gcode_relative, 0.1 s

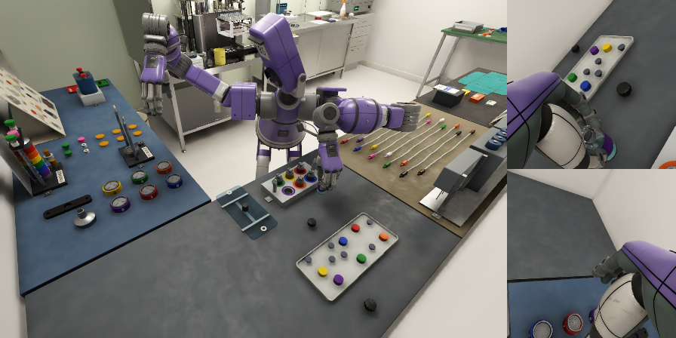R 402 -418 307, 0 0 -100, 100 0 0, 96, tips 15 -12 123, 21 106 124, 4 106 125, -13 107 122. L 503 107 87, 0 0 -100, -97 -23 0, 22, tips 15 -29 124, 24 -66 125, 6 -67 125, -10 -41 57. Base. Camera 1146 -97 672, -77 -3 -64, -5 100 1

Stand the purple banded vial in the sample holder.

T2 G91 G1 X-2.7 Y-24.1 Z0.7 A0.1 B0.0 C-0.2 S7.5
